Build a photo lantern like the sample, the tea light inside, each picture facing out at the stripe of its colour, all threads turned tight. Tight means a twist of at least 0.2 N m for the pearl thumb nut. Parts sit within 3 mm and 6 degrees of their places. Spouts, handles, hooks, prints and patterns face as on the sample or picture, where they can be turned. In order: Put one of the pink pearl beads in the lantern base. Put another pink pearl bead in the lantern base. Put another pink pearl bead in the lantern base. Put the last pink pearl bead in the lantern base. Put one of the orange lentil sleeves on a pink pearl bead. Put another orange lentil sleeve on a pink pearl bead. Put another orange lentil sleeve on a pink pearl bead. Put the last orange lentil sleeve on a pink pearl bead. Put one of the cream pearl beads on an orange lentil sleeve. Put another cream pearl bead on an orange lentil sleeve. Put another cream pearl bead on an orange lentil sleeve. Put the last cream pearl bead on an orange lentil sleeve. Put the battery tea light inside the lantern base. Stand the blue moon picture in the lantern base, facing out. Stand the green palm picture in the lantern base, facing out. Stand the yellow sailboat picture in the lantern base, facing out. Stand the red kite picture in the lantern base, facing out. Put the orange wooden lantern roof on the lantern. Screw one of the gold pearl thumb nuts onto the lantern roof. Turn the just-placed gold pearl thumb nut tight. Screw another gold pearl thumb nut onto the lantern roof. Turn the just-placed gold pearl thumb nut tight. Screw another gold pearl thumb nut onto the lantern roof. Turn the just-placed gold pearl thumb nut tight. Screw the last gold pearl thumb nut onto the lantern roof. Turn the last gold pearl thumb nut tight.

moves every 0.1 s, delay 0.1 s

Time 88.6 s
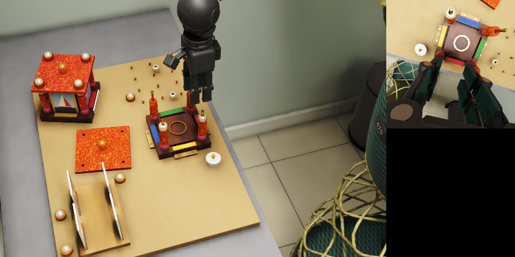C549 R501720475500600500468500595038e560590548

R474506555e507518537
R475512553e503519532
R477520549501501500500e498520526
R482530539
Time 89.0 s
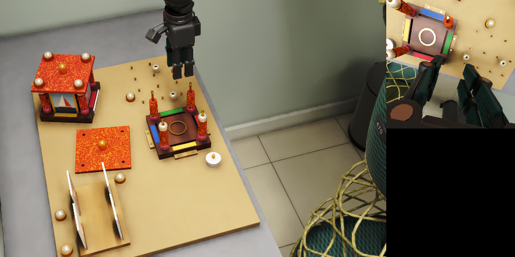C549 R490724498500600499469501595038e562598565

R489540523
R496545509
R499547501e474515491
R500540499500500501500
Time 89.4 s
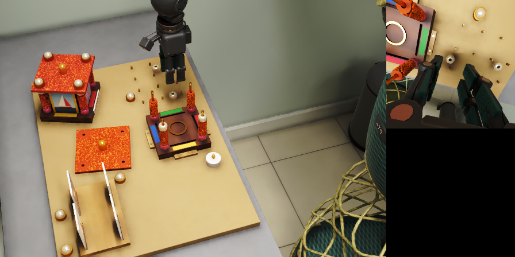C549 R485741508500600500469500595038e556605568

R501526500
R501512500
R501503498
hold
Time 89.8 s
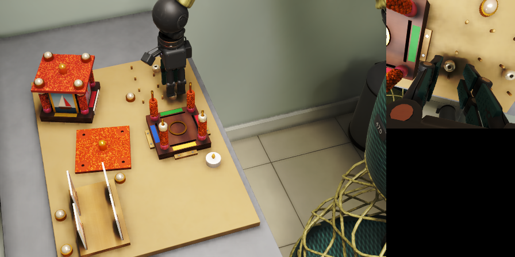C549 R486751508500600499469500595038e549610566

R500499499
hold
R499503500
R498511499
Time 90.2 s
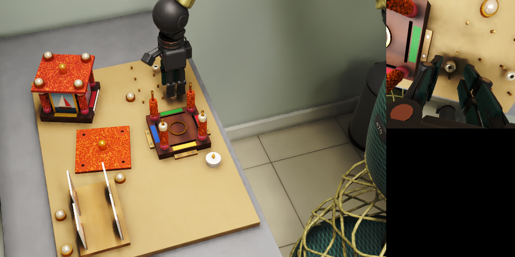C549 R485751507500600499469500595038e549609566

R497517499
R498517500e489509497
R500511500
R501505501
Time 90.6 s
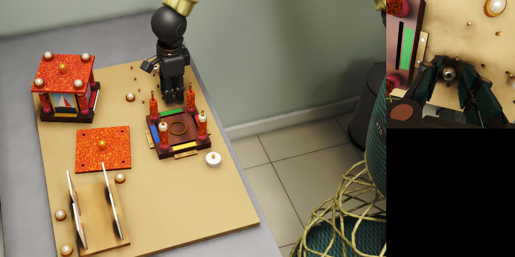C549 R484758507500600500469500595038e545612564

hold
R500499499
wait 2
R500500499500500500475
hold
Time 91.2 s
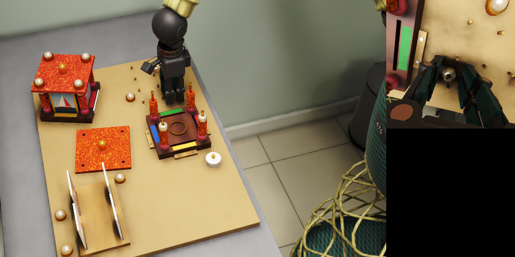C549 R485758507500600499469500595038e544613564

hold
hold
hold
hold
R500499500500500500492
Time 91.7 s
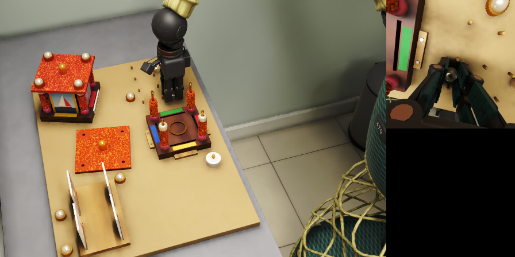C549 R485759507500600499469500595018e544613564

R500497500
R501493500
R501482499
R500468499e518488508
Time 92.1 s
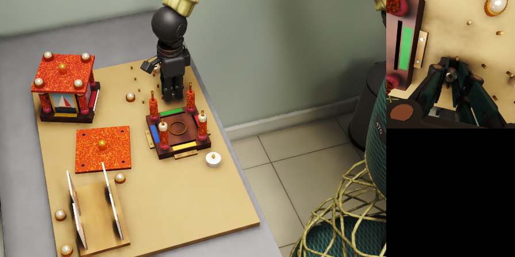C549 R485757507500600499469501595018e545612564

R501452497e526484511
R505443494e531480509
R513444483e529476501
R520450471e525475493
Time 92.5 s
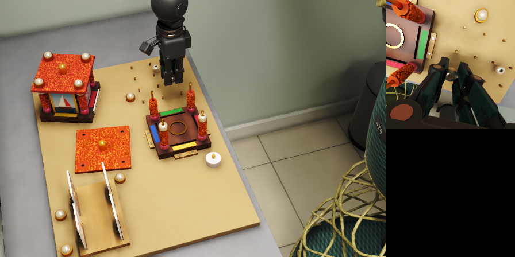C549 R485738506499600499469501595018e556605568

R524460465e519476487
R524469467e515480487
R518480477e509487491
R510490487e504494495
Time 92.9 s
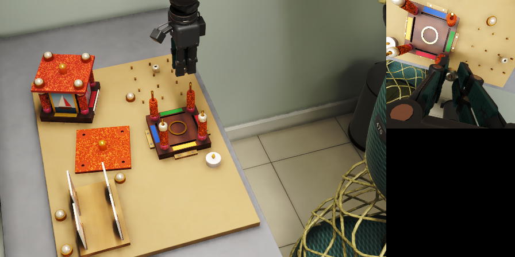C549 R495720493499600500469500595018e565595564

R504496494e501499498
R501499497e500501499
Re499501500
hold
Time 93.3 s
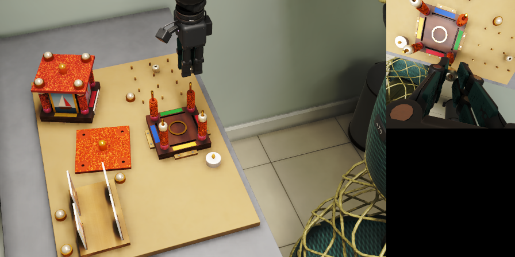C549 R497717490500600499469501595018e567593562

R500502500
R501511499
R501519498
R500519499
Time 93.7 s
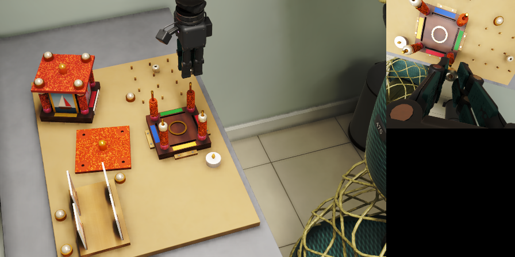C549 R498719490500600499469501595018e565593562

R500514500
R501510500e494504499
R501509500e494504499
R500514499e492504497
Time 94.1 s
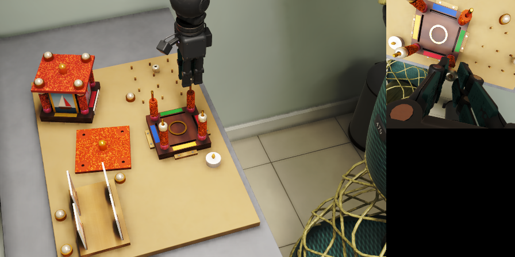C549 R498726490500600499469501595018e562595560

R500519499e489505494
R501518500e489505494
R500513500e492503496
R500506499e495502498
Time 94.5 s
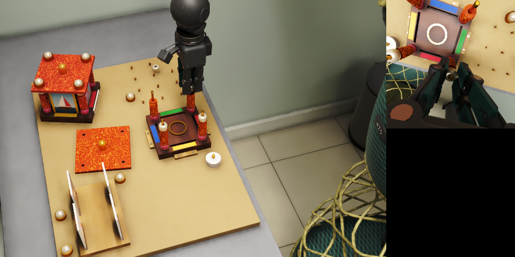C549 R498733490500600499469501595018e558597558

hold
hold
hold
R501500500500500500520
hold
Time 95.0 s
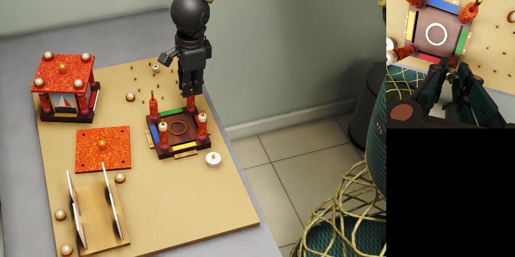C549 R498735490500600499469500595018e556597557

hold
hold
R500498499
R500496499
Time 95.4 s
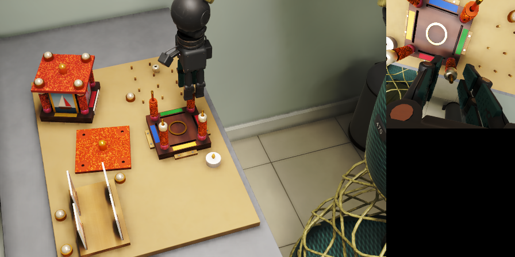C549 R498735490500600499469500595038e556597557

R500489500
R499477500
R496472506500495500500e516499516
R490475515500488500500e514508526
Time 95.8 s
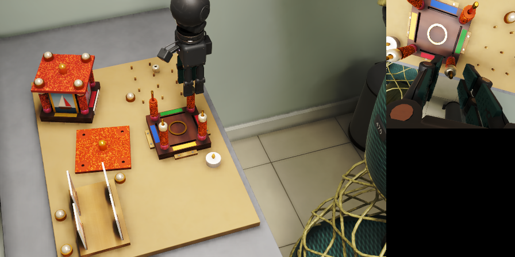C549 R498730490500600499469501595038e560595559

R482487529500479500500e508520536
R474501542500469500500e503532543
R470513548500463500500e498541544
R469521549500463500500e495543539
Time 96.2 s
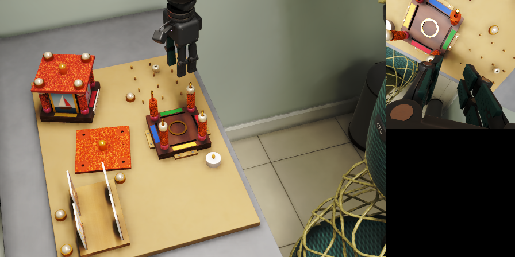C549 R490724501500600499442501582038e564603574

R471529546501465500500e492541531
R475538541501469501500e489538523
R479543534501474501500e488535517
R483543528501479501500
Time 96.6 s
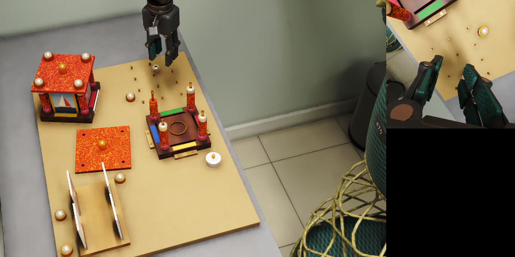C549 R478736521500600499409501542038e560621588

R488534520500484501500
R493521511500490501500
R497510505
R499503500501499501500
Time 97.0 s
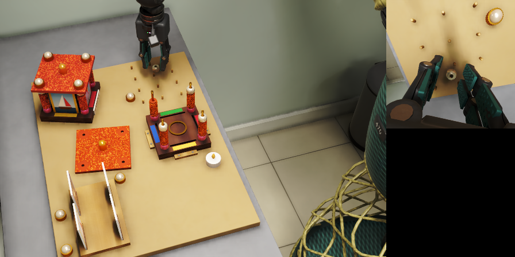C549 R472750531500600499402500519038e556632592

hold
hold
hold
R499507500
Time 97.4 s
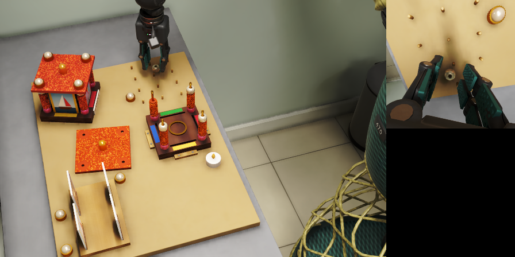C549 R472751531499600500402499518038e556632591

R497515500
R498518500e491509499
R499515499
R501508500
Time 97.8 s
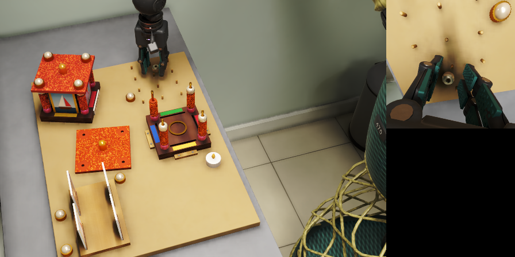C549 R471756531500600500402500518038e553634590

R501502500500500500500
R500499499
hold
R500500499500500500478
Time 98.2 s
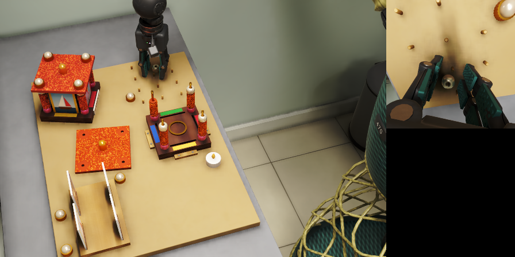C549 R471758531500600500402500518038e552635590

hold
hold
R501499500
hold
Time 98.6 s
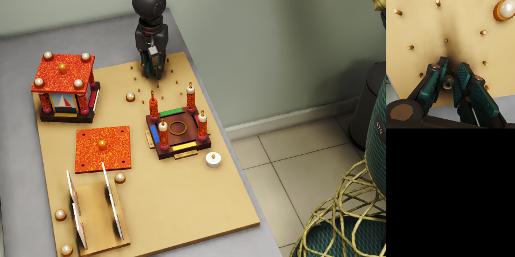C549 R471759531500600500402500518021e552635590

R500497500
R500494499500500500490
R500484498
R501474494
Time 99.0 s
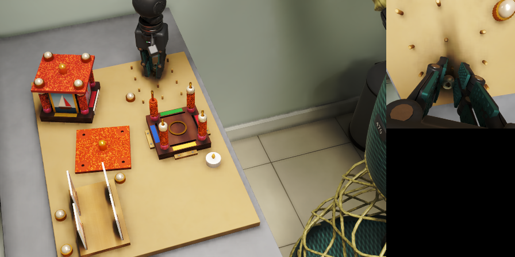C549 R471757531500600499402500518021e553634590

R501467482e505486495
R501464468e499483487
R501464457e494478479
R502465452e491476475
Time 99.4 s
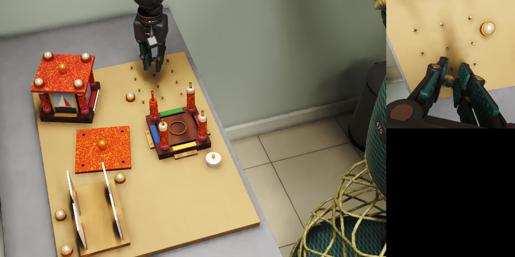C549 R471745524499600499402499518021e555628588

R503465450e490477473
R502466449e490478471
R502467448e490479469
R502467449e491480469
